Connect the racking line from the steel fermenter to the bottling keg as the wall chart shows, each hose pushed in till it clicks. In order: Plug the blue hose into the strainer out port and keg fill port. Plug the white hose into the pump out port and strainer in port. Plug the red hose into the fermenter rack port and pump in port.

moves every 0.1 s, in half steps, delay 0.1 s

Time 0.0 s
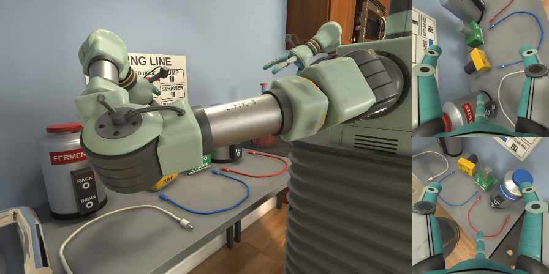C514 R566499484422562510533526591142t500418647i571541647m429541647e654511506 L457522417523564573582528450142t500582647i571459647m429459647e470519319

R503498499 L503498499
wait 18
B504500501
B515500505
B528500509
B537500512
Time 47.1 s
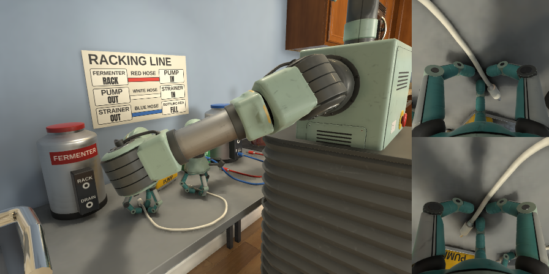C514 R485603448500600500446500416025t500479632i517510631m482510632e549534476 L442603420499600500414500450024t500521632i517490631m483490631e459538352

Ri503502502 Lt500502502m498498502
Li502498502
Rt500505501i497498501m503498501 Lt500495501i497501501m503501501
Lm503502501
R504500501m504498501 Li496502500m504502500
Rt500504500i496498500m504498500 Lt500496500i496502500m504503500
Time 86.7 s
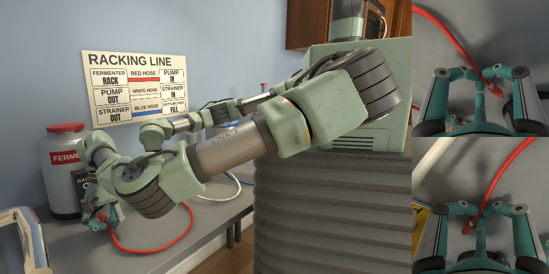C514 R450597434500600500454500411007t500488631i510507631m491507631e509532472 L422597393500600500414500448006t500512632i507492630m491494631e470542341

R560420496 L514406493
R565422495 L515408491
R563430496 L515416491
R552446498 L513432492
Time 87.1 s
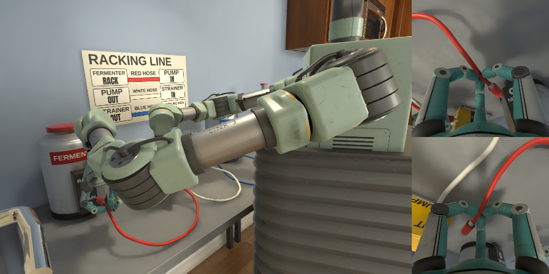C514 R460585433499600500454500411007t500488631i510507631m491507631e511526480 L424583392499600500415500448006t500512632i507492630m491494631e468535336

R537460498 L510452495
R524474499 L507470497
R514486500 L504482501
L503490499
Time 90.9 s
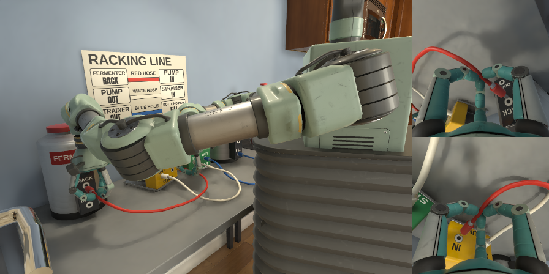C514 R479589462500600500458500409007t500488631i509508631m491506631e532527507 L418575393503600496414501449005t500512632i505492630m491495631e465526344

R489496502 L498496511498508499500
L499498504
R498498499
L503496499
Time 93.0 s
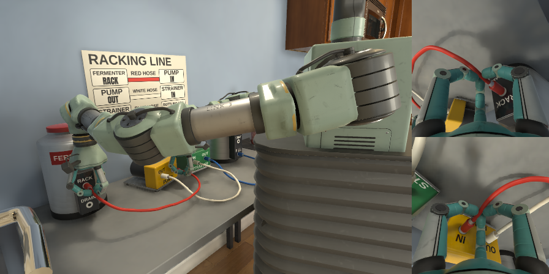C514 R470590465495600503458501409007t500488631i509508631m491506631e530527505 L412576400500600499411499455005t500512632i505491630m491494631e466523356

R482496512503498507500 L491494518
R482496512 L493494514505500503500i489512488
L496494514
R486494510501500503500
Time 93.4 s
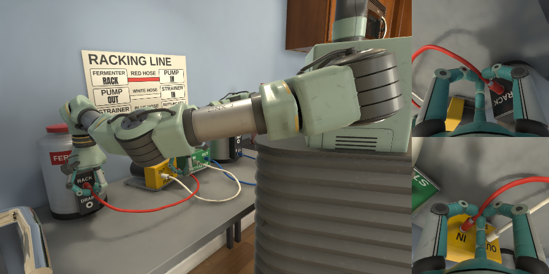C514 R469590465493600504459501409007t500488631i509508631m491506631e530527505 L411576401497600503410499455005t500511632i505491630m491494631e466524355

R490494508 L501492510
R494494506 L503492507
R501494503t500513492 L508492503
R504494501 L511492498
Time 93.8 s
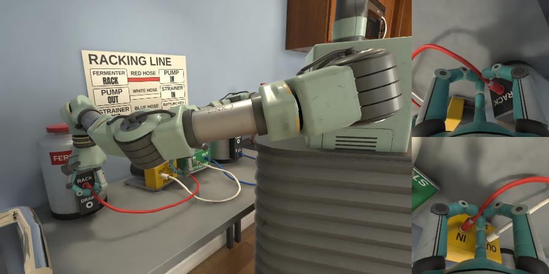C514 R469591465493600504458501409007t500488631i509509631m491506631e530527505 L411576401496600503411498455005t500511632i505491630m491494631e466525354

R507494500 L511494498
R507494500i486488488 L511494498
R506494499m515491487
L508492498
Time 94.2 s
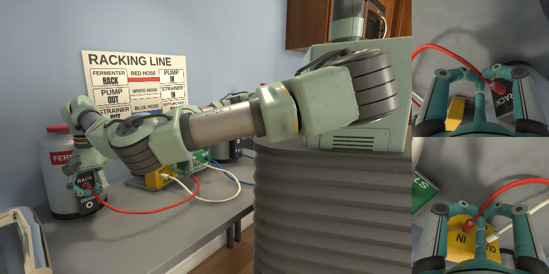C514 R471591465492600504458500409007t500488632i509508631m491506631e531527506 L412576400497600503410498455005t500511632i505491630m491494631e465526351

hold
hold
hold
R498494499
R496492499
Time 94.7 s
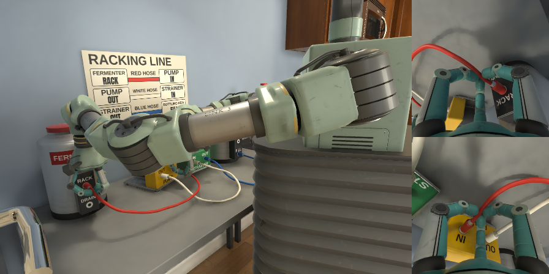C514 R471590465492600504458500409007t500488632i509508631m491506632e531527506 L412576400497600503410499455005t500512632i505491630m491495631e465526350

R491492499
R487492501
R482494505 Lt500487491
R480492509
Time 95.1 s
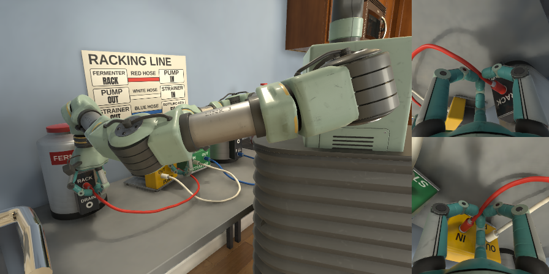C514 R470590465493600504458500409007t500488632i509509631m491506632e530527506 L412576400497600503410499455005t500512632i505491630m491495631e466526350

R479492510
R482492510
hold
R485492509i486487486m515491487
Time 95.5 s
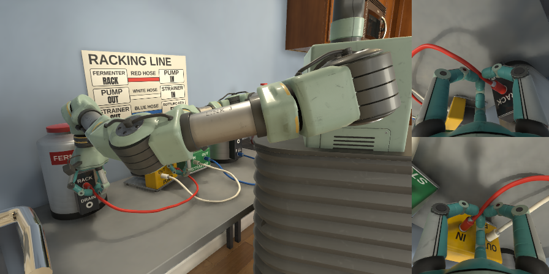C514 R468591465493600504458500409007t500488632i508510632m491505631e530527505 L412576400497600503410499455005t500512632i505491630m491495631e466526350

hold
R489490510i486486486
R493488507
R499488504
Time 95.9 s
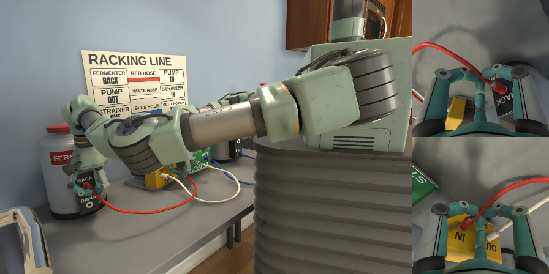C514 R468591465493600504458500409008t500488632i507511632m491506631e529527504 L412576400497600503410499455005t500512632i505491630m491495631e466526350

R504490501t500513491
R509490497
R510492495
R510492495
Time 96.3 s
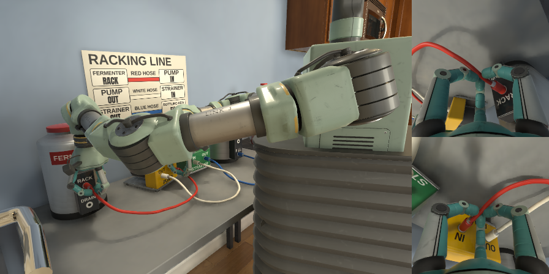C514 R469590465492600504458500409007t500488632i507510632m491506631e530527505 L412576400497600503410499455005t500512632i505491630m491495631e466526350

hold
hold
R503494495
hold
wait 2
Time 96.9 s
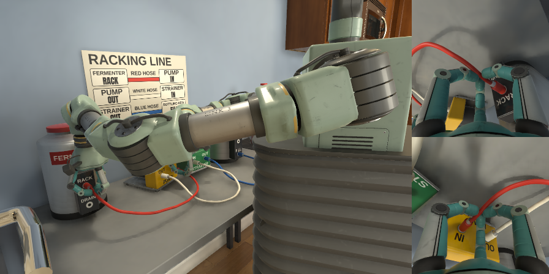C514 R470590465492600504458500409007t500488632i507510631m491506632e531527506 L412576400497600503410499456005t500512632i505491630m491495631e465526350

Rt500512493i489488489m513492488
Rt500505496i496492495m506496494
Rt500497500i505497500m497501499
Rt500494500i509499501m493503500
Rt500495501i510500502
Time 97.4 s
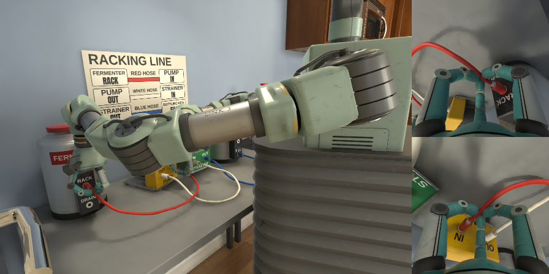C514 R470590464492600504458500409008t500486632i507509631m490506632e531527506 L412576400497600503410499455005t500512632i505491630m491495631e466526350

Rt500496500i510501502
Ri508501502m498501501 Li489512489
Rt500501500
Rt500501500
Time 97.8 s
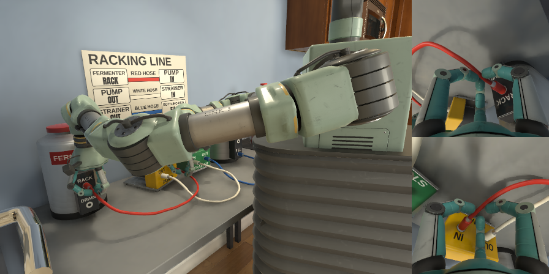C514 R470590464492600504459500409021t500481633i517509632m485509632e530527506 L412576400497600503410499455005t500512632i505491630m491495631e466526350

hold
R502498501i501500501
R501498503501504503500i500500501
R498496503503506507500
R494496506505510510500i499499500 Lm516510487
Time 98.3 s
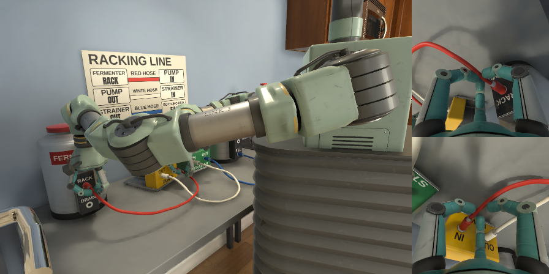C514 R470590465492600504458500409022t500482633i519510634m484509633e531527506 L412576400497600503410499456005t500512632i503491630m491495631e466526350

R491496506505510510500i498499499
R493496507503508509500i497498499
R495496504503506507500i496498499 Lt500486491
hold
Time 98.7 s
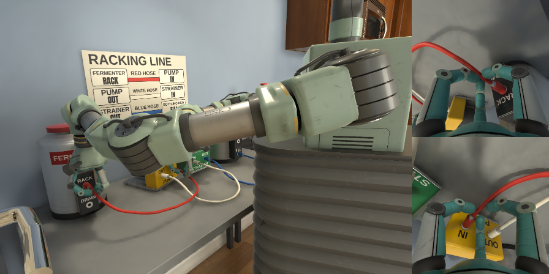C514 R468590466487599507453500412022t500482633i518509633m484509633e531528506 L412576400497600503410499456004t500512632i503491629m491495632e466526350

Ri497499499
Li491512489
hold
Ri498500499
hold
Rt500505500i495497499m504498500
Ri496497500
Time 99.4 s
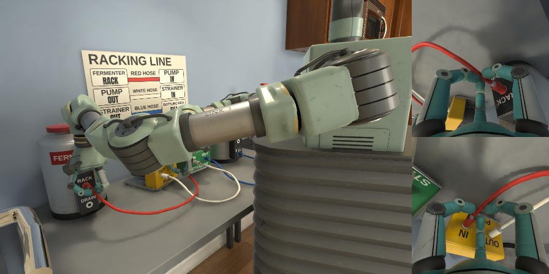C514 R468590466485599508452500412019t500482633i515509633m485509632e531528506 L412576400497600503410499456004t500512632i503491629m491495632e466526350

Rt500505500i496497500m504497500
Rt500505500i495497500m504497500
Ri495496499m504497500
Rt500506499i499499498m504498500
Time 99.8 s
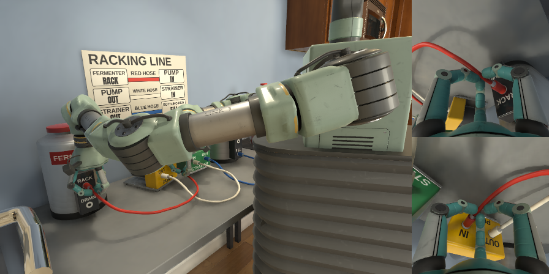C514 R468590466486599508452500412011t500486634i513508635m490506633e531528506 L412576400497600503410499456004t500512632i503491630m491495632e466526350

Rt500501499m505498500
Rm505497499
Rt500502498i499498499m501499499
Rt500508495i493494495m506496494
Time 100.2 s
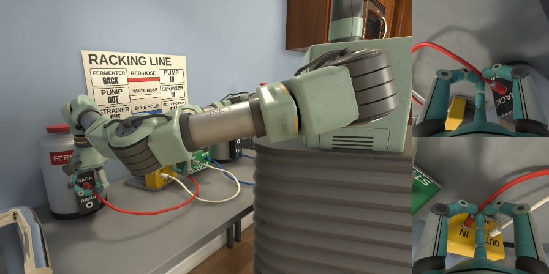C514 R468590466485599508452500412009t500486634i512508633m492504634e531528506 L412576400497600503410499456004t500512632i503491630m491495632e466526350

R502498501t500511493i489492492m511494491
R499498502t500509494i491494494m509495493
R495498504
R488498507i493495495
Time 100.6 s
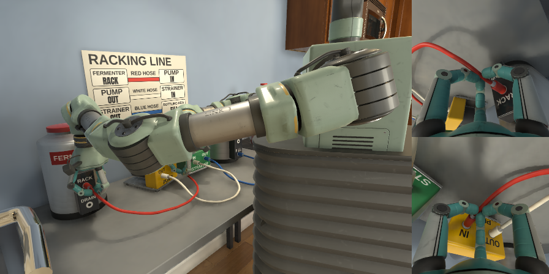C514 R468590466486599508452500412006t500488634i510507632m492505633e531528506 L412576400497600503410499456004t500512632i503491630m491495632e466526350

R485498509t500509493i492494493m510494492
R482496510t500511493i490492492m512493491
R481496511501500503500t500512492i489491491m513492490
Rt500513491i488490489m514492488
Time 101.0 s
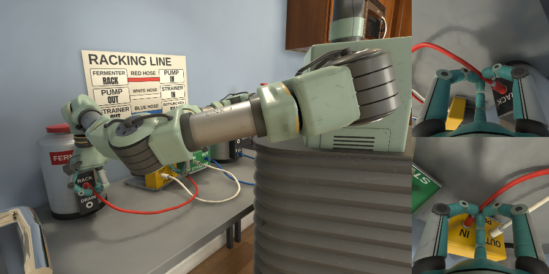C514 R467590467486599508452500412005t500488633i508507631m492504632e531528506 L413575400497600503410499456004t500512632i503492629m491495632e466526350

R481496511t500515490i487490488m516490486
Rt500515489i487490488m517490485
R487496508
R492496505t500516489
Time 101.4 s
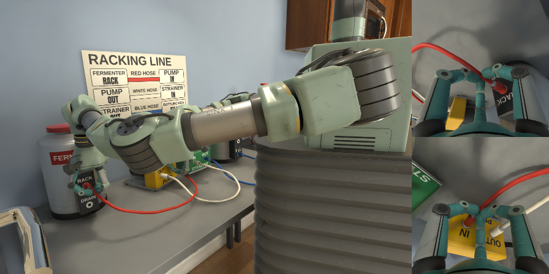C514 R466590467485599508452500412002t500489633i504506630m493505632e531528505 L413576400497600503410499456004t500512632i503492629m491495632e466526351

R499494502
R506494499m518489485
R510494495i489490488
R514496493t500516488
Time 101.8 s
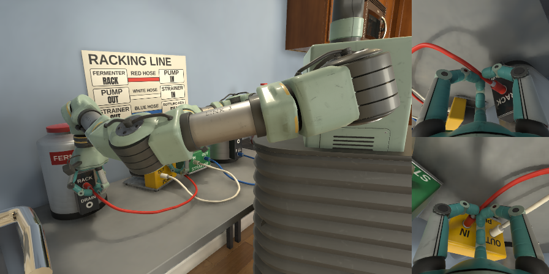C514 R466590467485599508452500412002t500489634i504506630m493505632e531528506 L412576400497600503410499456004t500512632i503492629m491495632e466526350

R513498492m518489484
hold
R510498492i489489488
hold
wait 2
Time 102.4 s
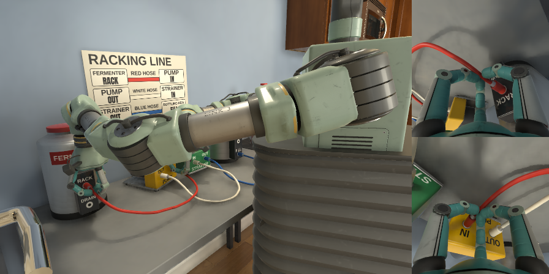C514 R467589467485598508452500412002t500489634i503506631m493505633e531528506 L412576400497600503410499456004t500512632i503491630m491495632e465526350

Rt500515489i490491489m517489485
Rt500506494i498496495m508495492
Rt500496498i509502500m496502498
Rt500491499i513504502m490505500
Rt500491500i514505503m490505500
Rt500492500i512504503
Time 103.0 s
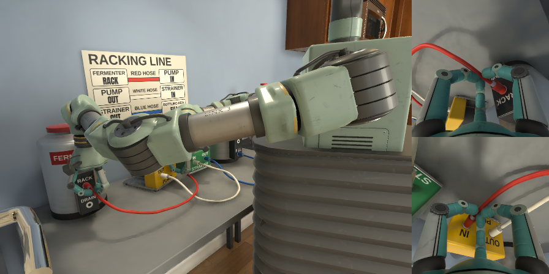C514 R468590466485599508452500412010t500485632i509507630m489507632e531528506 L412576400497600503410499456004t500512632i503491630m492495632e466526350

Rt500498500i505501501m497501500
Ri501500500
Ri498499499
Rt500501500
R503498499
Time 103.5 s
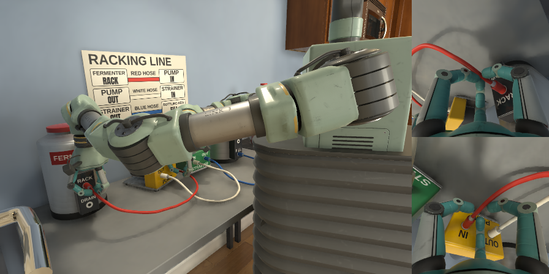C514 R468590466485599508452500412025t500479633i518510633m482510633e531528506 L412576400497600503410499456004t500512632i503491630m492495632e466526350

R502500501502498504500
R501502503503496507500
R501504503506496509500
R501504503505496510500
R501504503505496508500
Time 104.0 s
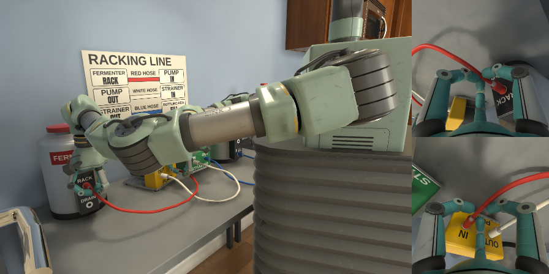C514 R468590467482598509453500412024t500480633i517510632m482510633e532528507 L412576400497600503410499456004t500512632i503491630m492495632e466526350

R501504503503496507500
Ri500500501
hold
hold
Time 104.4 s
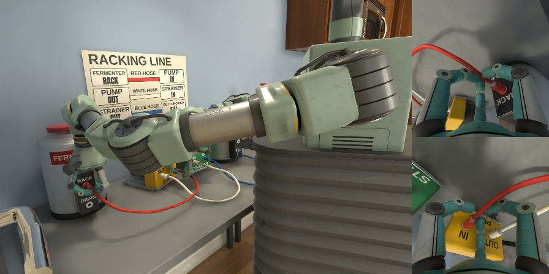C514 R467591467478597511455500411024t500480633i517510632m482510633e533529507 L412576400497600503410499456004t500512632i502491630m492495632e466526350

R501496498t500503500i497498500m503498500
R499496497t500505500i495497500m504498500
Rm504498500
Rt500504500i495497499m505498500
